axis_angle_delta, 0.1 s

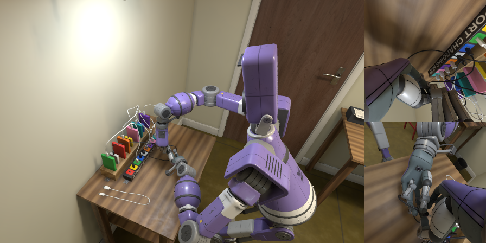R 517 -29 120, 14 -30 -94, -40 85 -33, 10, tips 17 29 106, 18 65 107, 6 44 73, -10 41 65. L 499 -32 126, 76 -58 30, -9 37 93, 2, tips 14 -37 124, 23 -53 126, 6 -56 125, -10 -42 56. Base. Camera 174 731 1049, 24 -71 -66, -92 -38 8

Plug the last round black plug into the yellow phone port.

right position: 0.2 0.2 0.5; gripper: 1.0; thumb: 0.0 0.0 0.0; index: -0.1 0.0 0.0; middle: 0.0 0.0 0.1; ring: 0.0 0.0 0.0
left position: 0.0 0.0 0.0; gripper: 0.0; thumb: 0.3 -2.1 -0.8; index: -0.2 1.2 -0.4; middle: -0.1 0.9 -0.4; ring: 0.0 0.1 0.0
base: 0.0 0.0 0.0
